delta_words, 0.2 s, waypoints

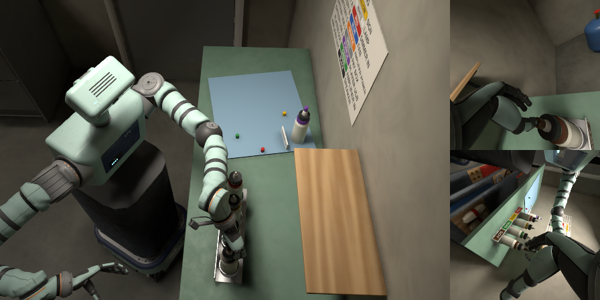R -307 1058 241, 76 53 -37, 44 0 90, 81, tips 13 -10 103, 18 89 104, 3 90 105. L 28 1070 351, 0 100 0, -66 0 75, 21, tips 13 -23 104, 20 -56 105, 5 -57 105. Base. Camera 1306, 0 83 55, 100 0 0

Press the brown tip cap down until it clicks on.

R right 1 near 1 tipaway 0t500500500i500500500m500500500 L right 1 down 11 tipaway 0 open 1t499501500i500500500m500500500 B500500500
